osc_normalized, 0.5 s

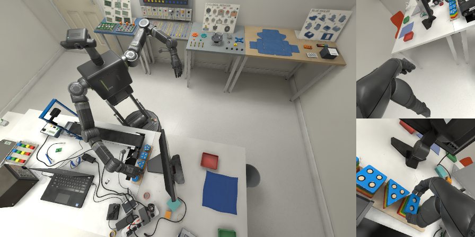R 629 -280 69, 0 0 -100, 84 54 0, 47, tips 15 16 124, 24 78 125, 7 79 125, -10 43 56, -22 42 51. L 247 473 301, 1 0 -100, -91 42 -1, 96, tips 15 12 123, 21 -106 124, 4 -106 125, -13 -107 122, -28 -104 102. Base. Camera 963 -116 1163, -36 30 -88, 68 73 -3

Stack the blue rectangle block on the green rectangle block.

[0.003, -0.002, -0.016, 0.000, 0.000, 0.000, 0.32, -0.006, -0.083, 0.011, 0.003, 0.038, 0.009, 0.002, 0.030, 0.009, 0.000, 0.000, 0.000, 0.000, 0.000, 0.000, 0.000, 0.000, 0.000, 0.000, 0.000, 0.000, -1.00, 0.000, 0.000, 0.000, 0.000, 0.000, 0.000, 0.000, 0.000, 0.000, 0.000, 0.000, 0.000, 0.000, 0.000, 0.000, 0.000, 0.000, 0.000]
